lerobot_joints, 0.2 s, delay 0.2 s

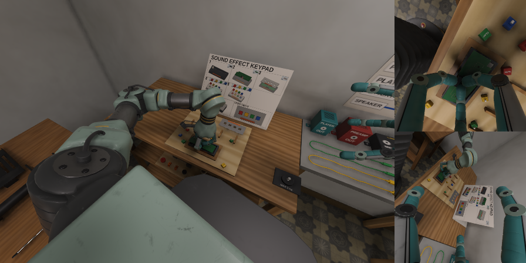R joints 69 46 -39 106 141 -89 62, 479 -107 341, 6 87 -49, 90 16 39, 142, tips 0 -82 147, 71 41 147, -71 41 147. L joints 63 50 -70 118 -146 129 88, 389 252 42, -16 5 -99, 36 93 -1, 9, tips 0 12 131, 13 -7 132, -10 -4 130. Torso joints 298. Base. Camera 87 47 569, 51 39 -76, 60 -80 0
{"right_j1.pos": 69.3, "right_j2.pos": 46.0, "right_j3.pos": -38.8, "right_j4.pos": 106.1, "right_j5.pos": 141.0, "right_j6.pos": -88.9, "right_j7.pos": 61.5, "right_grip.pos": 100, "right_thumb_x.pos": 0.0, "right_thumb_y.pos": -81.8, "right_thumb_z.pos": 146.7, "right_index_x.pos": 70.7, "right_index_y.pos": 40.8, "right_index_z.pos": 146.7, "right_middle_x.pos": -70.7, "right_middle_y.pos": 40.8, "right_middle_z.pos": 146.7, "left_j1.pos": 62.6, "left_j2.pos": 49.7, "left_j3.pos": -70.0, "left_j4.pos": 117.8, "left_j5.pos": -145.8, "left_j6.pos": 129.1, "left_j7.pos": 87.6, "left_grip.pos": 6, "left_thumb_x.pos": 0.0, "left_thumb_y.pos": 12.3, "left_thumb_z.pos": 131.3, "left_index_x.pos": 13.0, "left_index_y.pos": -7.2, "left_index_z.pos": 132.2, "left_middle_x.pos": -9.6, "left_middle_y.pos": -3.9, "left_middle_z.pos": 130.3, "t1.pos": 298.5, "forward.pos": 0.0, "left.pos": 0.0, "turn_left.pos": 0.0}

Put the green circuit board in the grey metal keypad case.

{"right_j1.pos": 69.3, "right_j2.pos": 46.0, "right_j3.pos": -38.8, "right_j4.pos": 106.1, "right_j5.pos": 141.0, "right_j6.pos": -88.9, "right_j7.pos": 61.5, "right_grip.pos": 100, "right_thumb_x.pos": 0.0, "right_thumb_y.pos": -81.8, "right_thumb_z.pos": 146.7, "right_index_x.pos": 70.7, "right_index_y.pos": 40.8, "right_index_z.pos": 146.8, "right_middle_x.pos": -70.7, "right_middle_y.pos": 40.8, "right_middle_z.pos": 146.8, "left_j1.pos": 62.8, "left_j2.pos": 49.0, "left_j3.pos": -69.7, "left_j4.pos": 116.3, "left_j5.pos": -145.1, "left_j6.pos": 129.4, "left_j7.pos": 87.5, "left_grip.pos": 0, "left_thumb_x.pos": 0.0, "left_thumb_y.pos": 11.1, "left_thumb_z.pos": 130.3, "left_index_x.pos": 6.8, "left_index_y.pos": -2.5, "left_index_z.pos": 127.4, "left_middle_x.pos": -6.6, "left_middle_y.pos": -6.7, "left_middle_z.pos": 129.3, "t1.pos": 298.5, "forward.pos": 0.0, "left.pos": 0.0, "turn_left.pos": 0.0}
